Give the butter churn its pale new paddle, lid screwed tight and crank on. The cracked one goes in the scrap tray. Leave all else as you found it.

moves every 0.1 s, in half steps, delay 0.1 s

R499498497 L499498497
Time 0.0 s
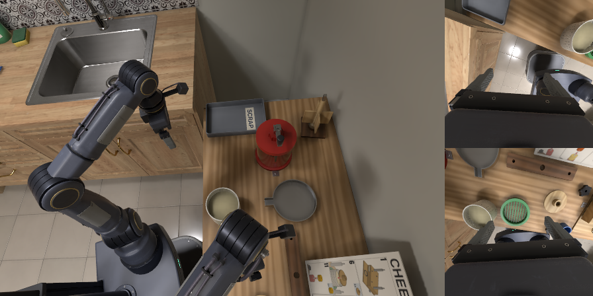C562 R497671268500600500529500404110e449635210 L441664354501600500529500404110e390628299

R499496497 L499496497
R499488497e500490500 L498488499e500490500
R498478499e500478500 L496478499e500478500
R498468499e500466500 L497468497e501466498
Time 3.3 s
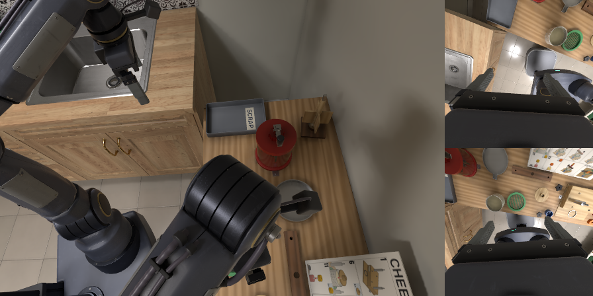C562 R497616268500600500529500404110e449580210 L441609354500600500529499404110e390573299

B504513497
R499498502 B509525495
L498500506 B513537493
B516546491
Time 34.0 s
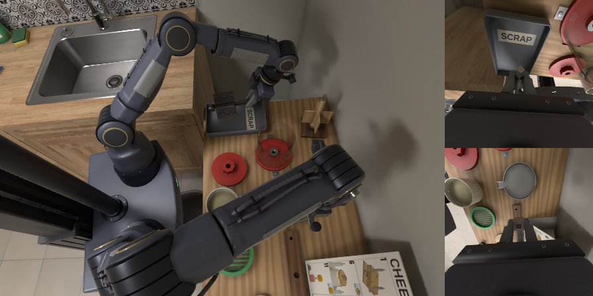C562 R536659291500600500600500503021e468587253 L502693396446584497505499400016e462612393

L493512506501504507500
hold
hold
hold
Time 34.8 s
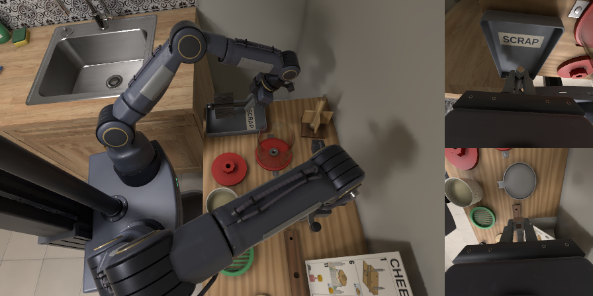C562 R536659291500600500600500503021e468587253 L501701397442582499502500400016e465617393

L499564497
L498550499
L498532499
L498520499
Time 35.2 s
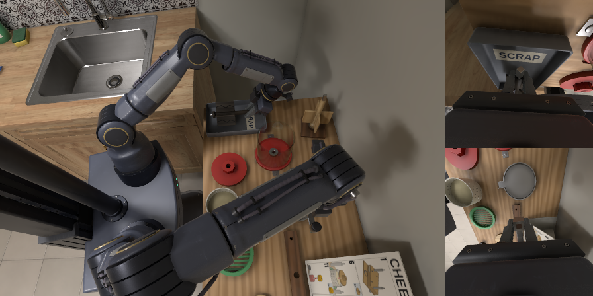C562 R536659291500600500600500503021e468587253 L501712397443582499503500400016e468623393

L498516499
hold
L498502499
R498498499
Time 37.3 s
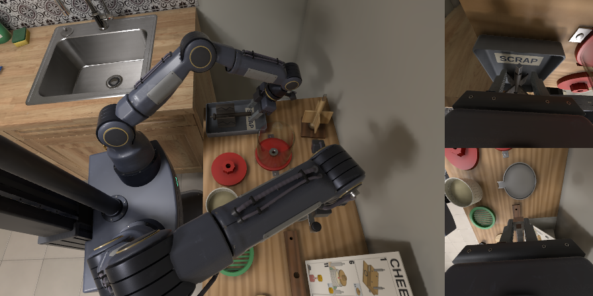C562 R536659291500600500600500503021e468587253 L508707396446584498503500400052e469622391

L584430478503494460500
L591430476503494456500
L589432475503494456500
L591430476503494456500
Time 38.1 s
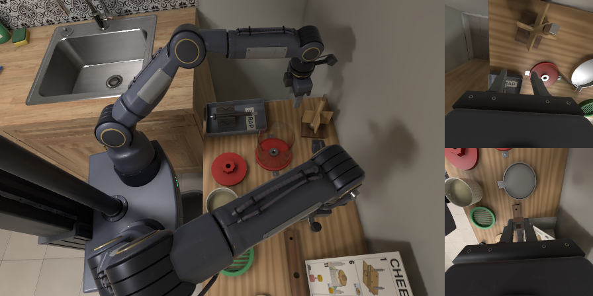C562 R536659291500600500600500503021e468587253 L548676387506600501512500401052e466611383

L576436481505494461500
L560448485506496470500
L539466490504498480500
L521480496501498487500
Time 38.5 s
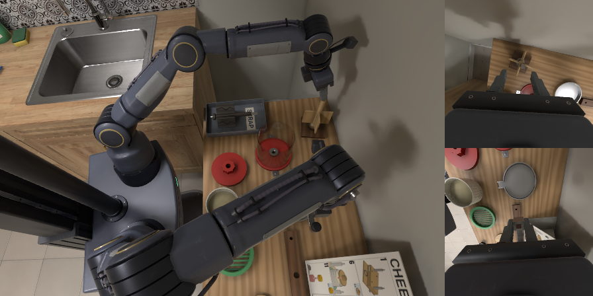C562 R536659291500600500600500503021e468587253 L563664383531595505515500401052e466609378

hold
hold
hold
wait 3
L496500499
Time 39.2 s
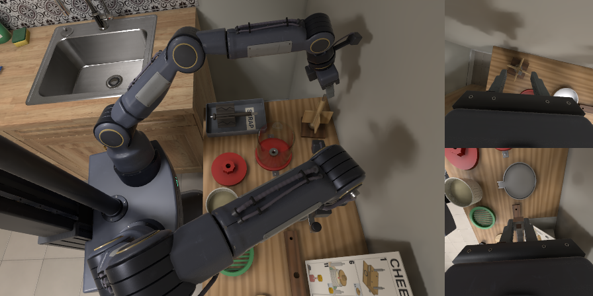C562 R536659291500600500600500503021e468587253 L565663383534594505516500401052e466609379

hold
hold
L496518499
L495538496
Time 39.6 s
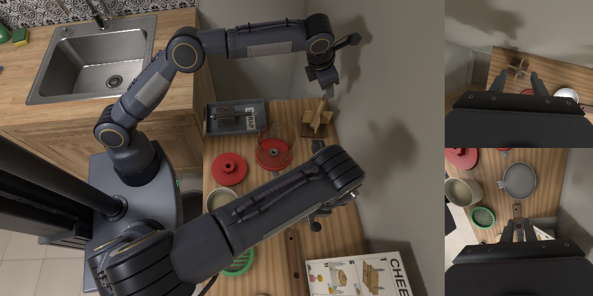C562 R536659291500600500600500503021e468587253 L565664383534594505516500401052e466609379

L496556494
L496566494
L501562496
L506548500
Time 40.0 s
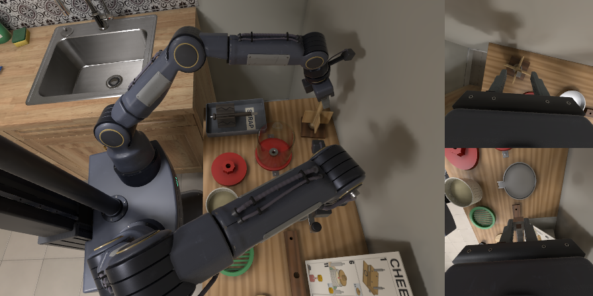C562 R536659291500600500600500503021e468587253 L565678382534594505516500401052e467611380

L508538501
L506530500
L504516500
hold
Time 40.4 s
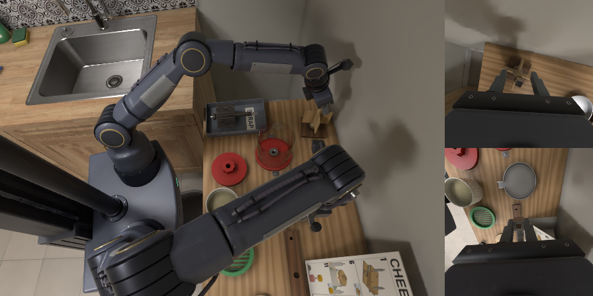C562 R536659291500600500600500503021e468587253 L567685382534594505516500401052e469615380

hold
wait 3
L498496499
hold
hold
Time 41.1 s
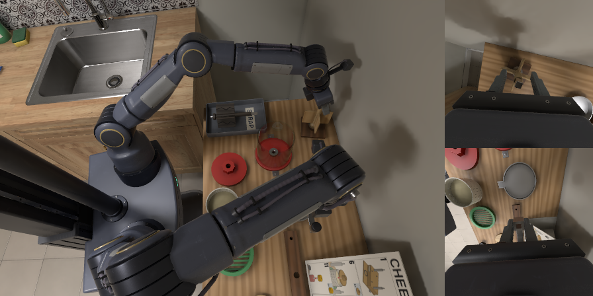C562 R536659291500600500600500503021e468587253 L567684382534594505516500401052e469615380

hold
L496498499500500500460
L496498499500500500460
L498498499501500498460
L498498499501500498460
L497498501500500500468
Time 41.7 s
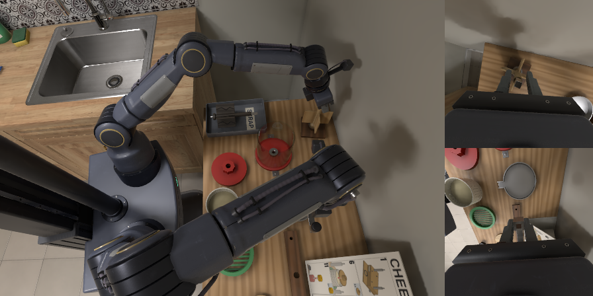C562 R536659291500600500600500503021e468587253 L567684382534594505516500401018e469614380

hold
hold
hold
L498490499
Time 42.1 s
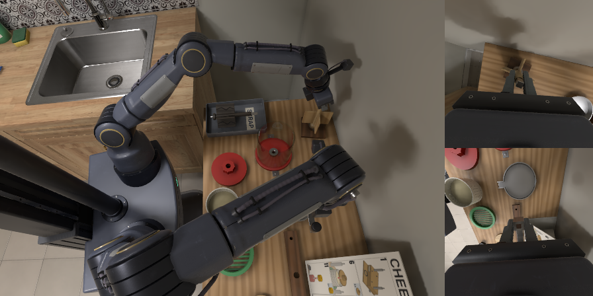C562 R536659291500600500600500503021e468587253 L567684382534594505516500401016e469614380

L498472499
L495454496
L486442492
L478428489502498501500
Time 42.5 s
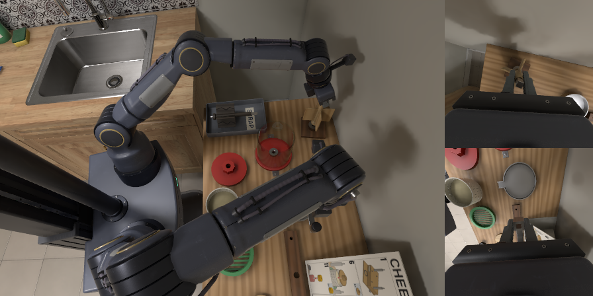C562 R536659291500600500600500503021e468587253 L566676381534594505516500401016e467611379

L472406484502496501500
L468394478500494500500e473462491
L463386479500494500500
L457392474500494500500
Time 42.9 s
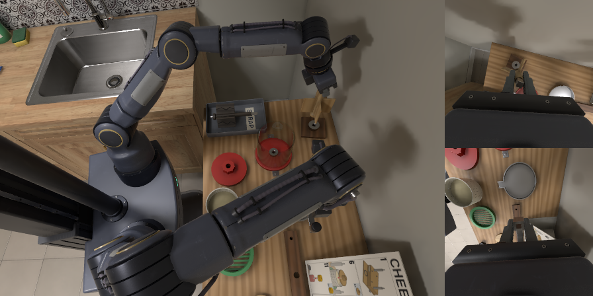C562 R536659291500600500600500503021e468587253 L560654377534594507520500402016e461602377

L445400465500494500500
L429424457500492500500
L411448447500488500500
L405480443500488500500
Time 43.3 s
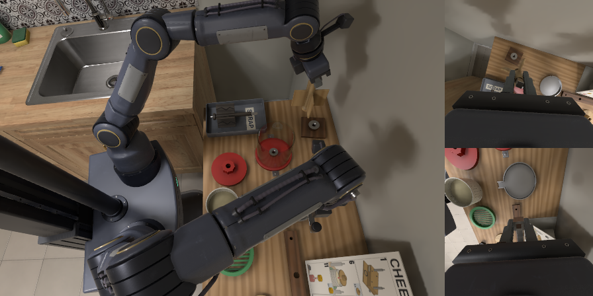C562 R536659291500600500600500503021e468587253 L545638368533594509526500403016e447589374

L411506443500490500500
L422534452499492502500
L444562467
L465570480
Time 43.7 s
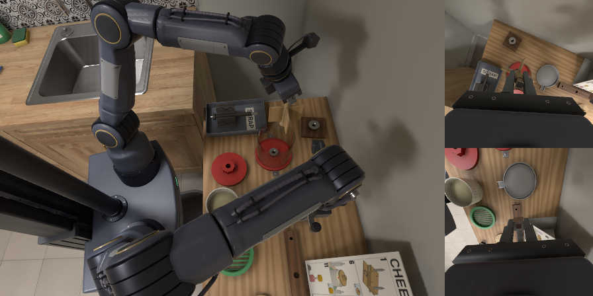C562 R536659291500600500600500503021e468587253 L529645358533594511532500405016e435582374

L481556488
L490532494
L494510498
L496500499
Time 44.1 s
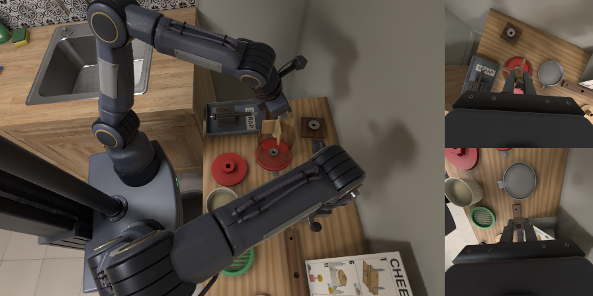C562 R536659291500600500600500503021e468587253 L526653356532594511532500405016e434582374

hold
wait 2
L497518501
L497542501
L497568501501498498500
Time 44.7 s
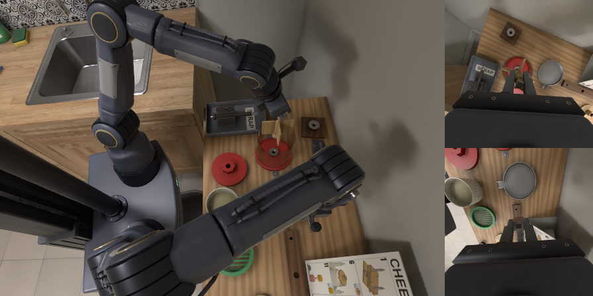C562 R536659291500600500600500503021e468587253 L526656356532594511532500405016e435582374

L496584499
L496588499
L496578500
L496558500
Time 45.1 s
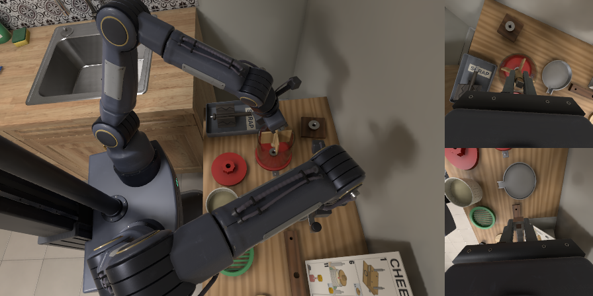C562 R536659291500600500600500503021e468587253 L526674356533594512532500405016e441585373

L496536499
L497522501
L497518501
L498516499
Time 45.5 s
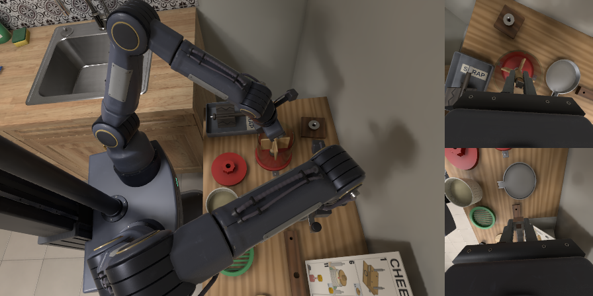C562 R536659291500600500600500503021e468587253 L526682356533594512533500405016e444586372

L498514499
L498508499
hold
hold
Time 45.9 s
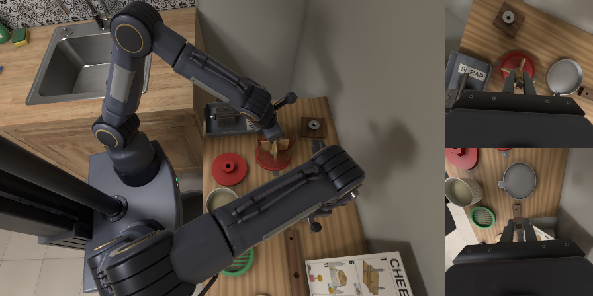C562 R536659291500600500600500503021e468587253 L526684356533594512533500405016e445587371

L498498499
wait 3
L497498501500500500540
L497498501500500500540
L497498501500500500540
L498498499500500500540
L498498499500500500540
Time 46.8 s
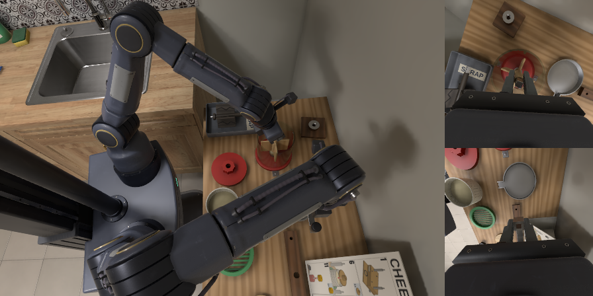C562 R536659291500600500600500503021e468587253 L526684356533594512533500405033e444587372

L498500499500500500530
hold
hold
hold
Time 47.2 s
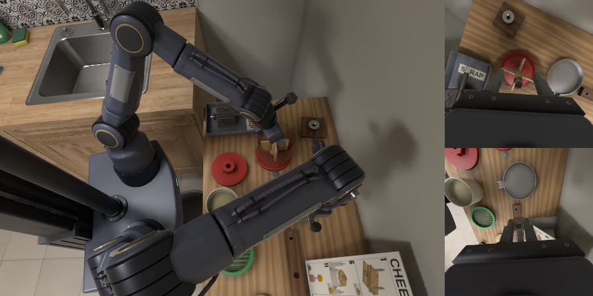C562 R536659291500600500600500503021e468587253 L526685356533594512533500405070e445587371

hold
L497490501
L497470501
L498446499
L498420499
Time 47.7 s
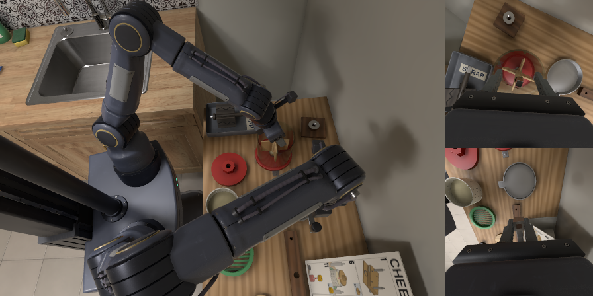C562 R536659291500600500600500503021e468587253 L526680356533594512533500405070e442585372

L496412500
L488420497499500502500
L475446492499500504500
L456482487497502507500
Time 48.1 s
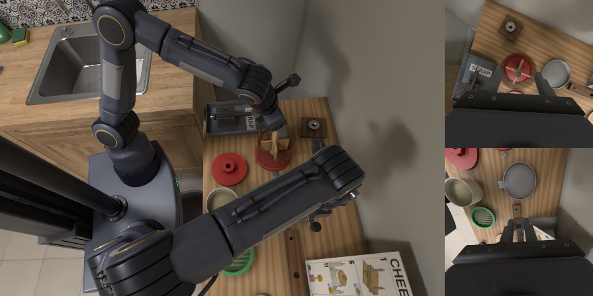C562 R536659291500600500600500503021e468587253 L524664356532594511533500405070e435582374

L435516480496502511500
L416540473496502516500
L408554472495502517500
L408566472495502517500
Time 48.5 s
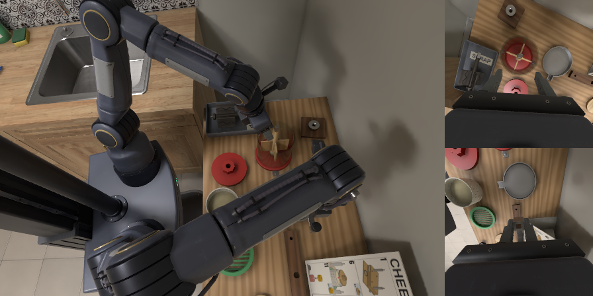C562 R536659291500600500600500503021e468587253 L509668351523597508531500405070e429580375

L413572474495504517500
L418582474494504519500
L429586478493502519500
L442588483493502517500
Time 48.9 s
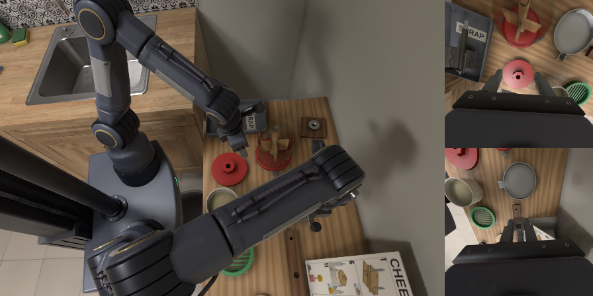C562 R536659291500600500600500503021e468587253 L492685345510599504529500404070e432581374

L455578489497502514500
L469556492498502510500
L481534494497502507500
L491514496
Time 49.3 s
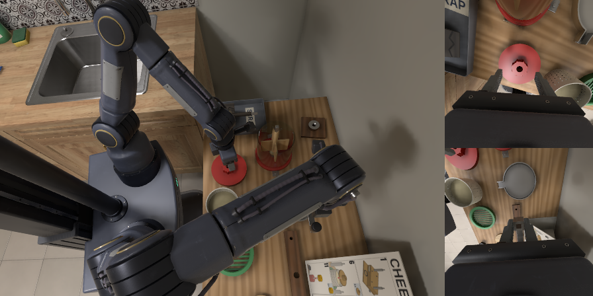C562 R536659291500600500600500503021e468587253 L483700343501600501527501404070e440584373

L496502499
hold
hold
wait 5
L498520499
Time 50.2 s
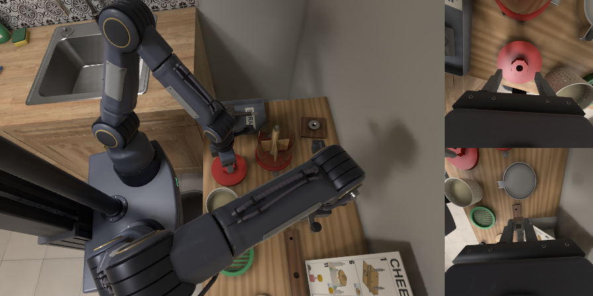C562 R536659291500600500600500503021e468587253 L483701342500600500527500404070e440584373

L497540497
L497548497
L496544499
L498538499
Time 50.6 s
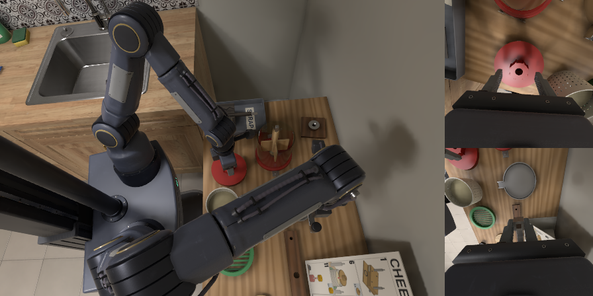C562 R536659291500600500600500503021e468587253 L483709342500600500527500404070e447588369

L498530499
L498516499
L498504499
hold
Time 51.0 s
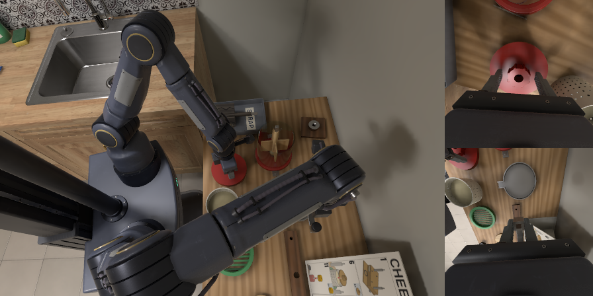C562 R536659291500600500600500503021e468587253 L483715342500600500527500404070e450590368

hold
L497498501500500500460
L497498501500500500460
L497500501500500500460
hold
L498498499500500500460
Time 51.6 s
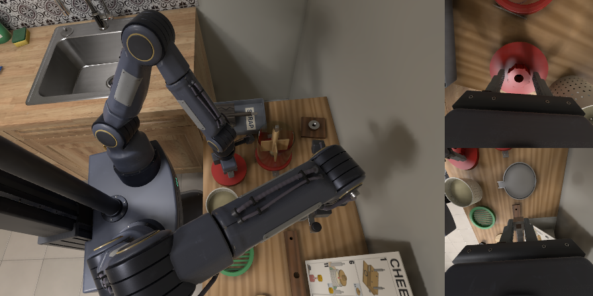C562 R536659291500600500600500503021e468587253 L482715342500600500527500404046e450590368

L498498499500500500460
L500498500501500498490
L500498500501500498490
L498488499500496500490
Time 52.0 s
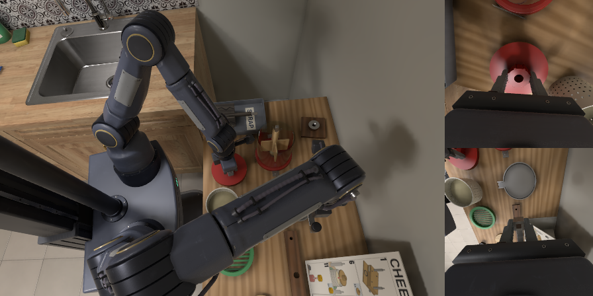C562 R536659291500600500600500503021e468587253 L483715342500600501527500404046e450590367

L498472499500492500500
L497446501498478499500e462478519
L497420501498454499500e442466520
L499402502500434500500e429462510
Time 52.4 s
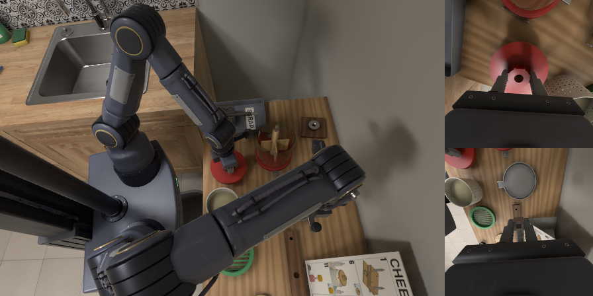C562 R536659291500600500600500503021e468587253 L483704342500600500545499411046e441584371

L504390501502424501500e425466505
L515384506500418500500
L532388511500416500500
L545396516500418500500
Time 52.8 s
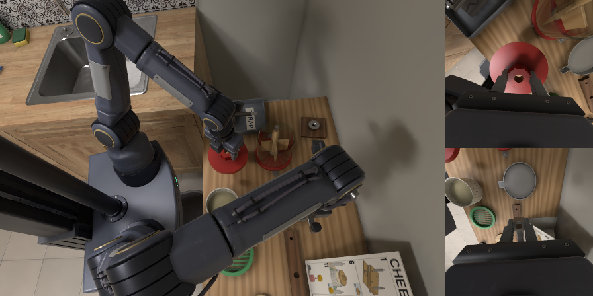C562 R535659291500600500600500503021e468587253 L486680343500600500588500452046e427578372

L557398519500416500500
L566408522500416500500
L576420526501412498500
L590442529501412498500
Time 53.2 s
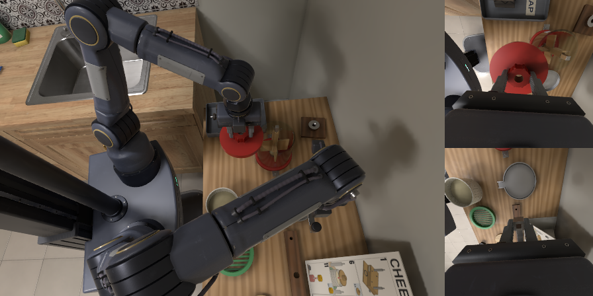C562 R536659291500600500600500503021e468587253 L501660348500600500599500514046e428578368

L601468534501414498500
L597494532500424500500
L578512527501440498500
L550522516501462498500
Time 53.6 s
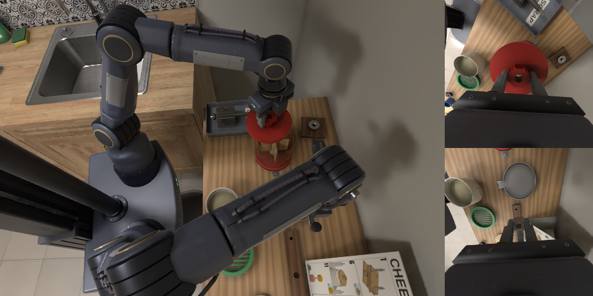C562 R536659291500600500600500503021e468587253 L521657354499600500576501565046e444585362

L522532509501482498500
L506528502501494498500
L499514502
hold
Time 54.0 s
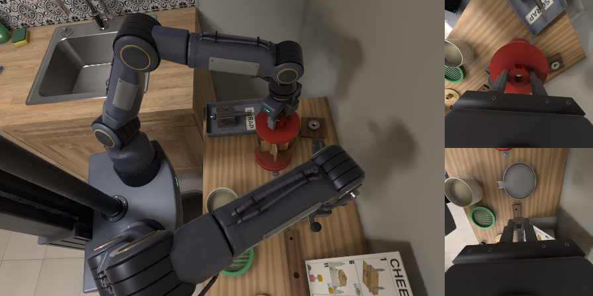C562 R536659291500600500600500503021e468587253 L524663356500600500570500571046e447587361

hold
L496498499
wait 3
L497516501
L497534503
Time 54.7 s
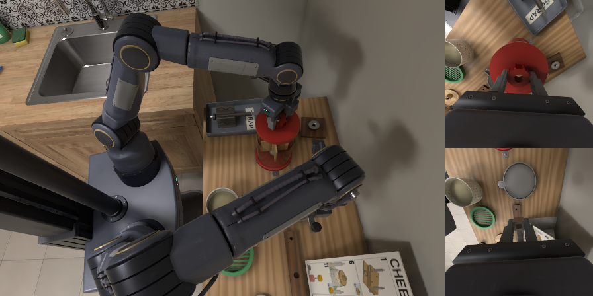C562 R536659291500600500600500503021e468587253 L524663356500600500570499571046e448587361

L497546503
L497546501
L498544499
L498538499
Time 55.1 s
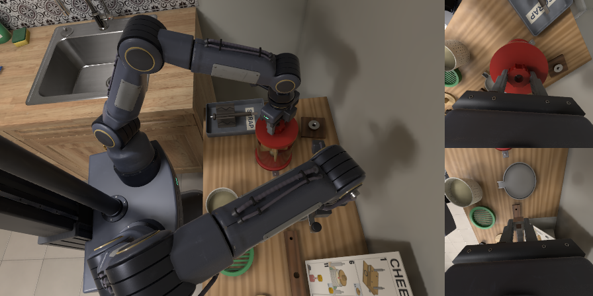C562 R536659291500600500600500503021e468587253 L524673356500600500570500571046e450589361

L498530499
L498520499498500499500
L497516501
L497514501500504500500
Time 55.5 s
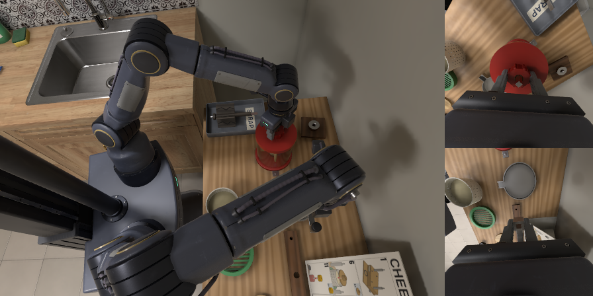C562 R536659291500600500600500503021e468587253 L524680356500600500570500571046e452590361

L497508501502520501500
L495500502502540501500
L495500502502570501500
L495502502502596501500
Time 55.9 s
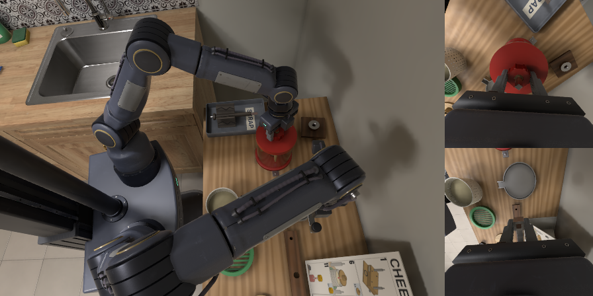C562 R536659291500600500600500503021e468587253 L525681356501600499584500554046e452591363

L496502500502606501500
L496502500502608501500e506510533
L496502500502608501500
L496502500502610501500
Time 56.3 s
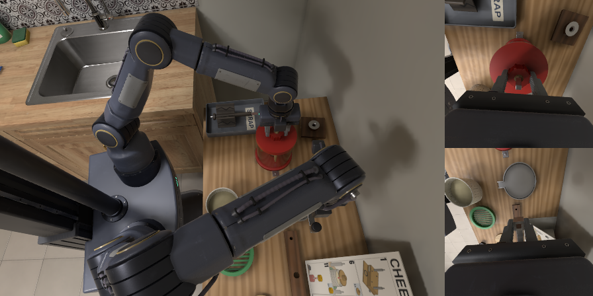C562 R536659291500600500600500503021e468587253 L525681356500600499598500479046e453592370

L496502500502610501500
L496502500500608500500
L496502500500608500500
L496502500500608500500
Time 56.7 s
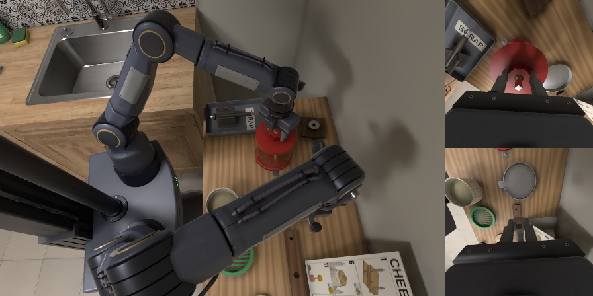C562 R536659291500600500600500503021e468587253 L525681356500600500552500414046e454594375

L496502500500610500500
L496500500501608498500
L495500502501608498500
L495500502500610500500
